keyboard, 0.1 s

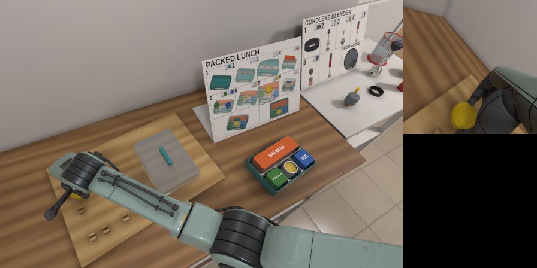R -319 684 284, -1 100 1, -79 -2 61, 32, tips 20 20 149, 20 90 150, 8 53 85, -13 48 76. Camera 1605, 6 80 59, 100 -8 0

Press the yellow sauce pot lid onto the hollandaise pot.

> r15 x15
